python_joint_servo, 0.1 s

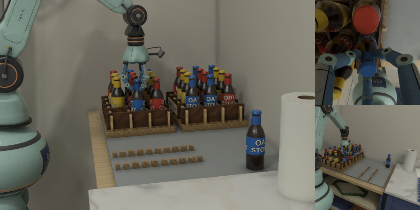R joints -6 13 110 -1 52 128, 433 47 177, 0 -1 -100, -51 -86 1, 26, tips 0 -21 146, 19 10 146, -18 10 146. Torso joints 317. Base. Camera 226 -1505 511, 17 95 -25, 98 -18 -3
arm.servo_j([-0.112, 0.228, 1.926, -0.018, 0.913, 2.231])
arm.gripper.move(0.026)
arm.move_thumb(0.000, -0.021, 0.146)
arm.move_index(0.019, 0.010, 0.146)
arm.move_middle(-0.018, 0.010, 0.146)
torso.move(0.317)
base.move(0.000, 0.000, 0.000)

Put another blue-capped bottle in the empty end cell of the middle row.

arm.servo_j([-0.112, 0.229, 1.926, -0.018, 0.913, 2.230])
arm.gripper.move(0.053)
arm.move_thumb(0.000, -0.035, 0.146)
arm.move_index(0.030, 0.017, 0.147)
arm.move_middle(-0.032, 0.018, 0.146)
